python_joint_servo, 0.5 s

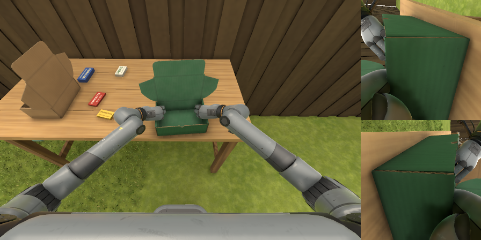R joints 16 39 -35 101 58 -33 -82, 612 -120 42, 75 6 -66, -8 100 0, 14, tips 17 32 123, 25 63 124, 6 62 125, -14 63 121. L joints 12 37 -36 104 41 -32 -67, 603 122 41, 75 3 -66, -4 100 0, 4, tips 16 -35 124, 24 -55 125, 6 -55 124, -13 -54 120. Torso joints 678. Base. Head 0 54. Camera 121 0 643, 59 0 -81, 0 -100 0
right.servo_j([0.273, 0.686, -0.619, 1.766, 1.008, -0.578, -1.434])
right.gripper.move(0.014)
right.move_thumb(0.017, 0.032, 0.123)
right.move_index(0.025, 0.063, 0.124)
right.move_middle(0.006, 0.062, 0.125)
right.move_ring(-0.014, 0.063, 0.121)
left.servo_j([0.210, 0.651, -0.631, 1.807, 0.716, -0.557, -1.168])
left.gripper.move(0.004)
left.move_thumb(0.016, -0.035, 0.124)
left.move_index(0.024, -0.055, 0.125)
left.move_middle(0.006, -0.055, 0.124)
left.move_ring(-0.013, -0.054, 0.120)
torso.move(0.678)
base.move(0.000, 0.000, 0.000)
head.move(0.002, 0.947)

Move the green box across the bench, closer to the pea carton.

right.servo_j([0.274, 0.685, -0.625, 1.750, 1.027, -0.555, -1.464])
right.gripper.move(0.019)
right.move_thumb(0.017, 0.029, 0.123)
right.move_index(0.025, 0.065, 0.124)
right.move_middle(0.006, 0.064, 0.125)
right.move_ring(-0.014, 0.065, 0.121)
left.servo_j([0.209, 0.646, -0.640, 1.786, 0.720, -0.527, -1.189])
left.gripper.move(0.000)
left.move_thumb(0.020, -0.062, 0.113)
left.move_index(0.023, -0.045, 0.121)
left.move_middle(0.006, -0.047, 0.121)
left.move_ring(-0.013, -0.048, 0.117)
base.move(0.000, 0.000, -0.001)
head.move(-0.001, 0.946)
